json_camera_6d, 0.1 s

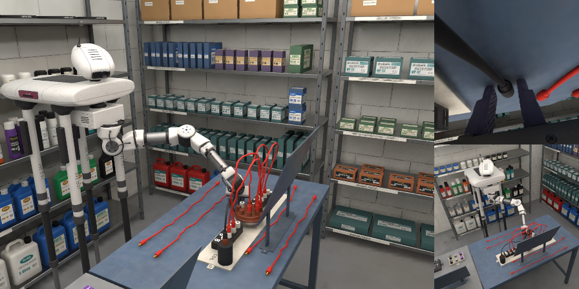R 113 267 1808, 14 44 89, -98 -6 18, 27. Base. Camera 835, -1 -95 -31
{"arm": {"position": [0.113, 0.267, 1.808], "rotation": [-0.131, 0.898, -0.419, -0.982, -0.059, 0.180], "gripper": 0.027}, "base": [0.000, 0.000, 0.000]}

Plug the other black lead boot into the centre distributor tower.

{"arm": {"position": [0.114, 0.270, 1.809], "rotation": [-0.136, 0.895, -0.426, -0.982, -0.064, 0.180], "gripper": 0.000}, "base": [0.000, 0.000, 0.000]}
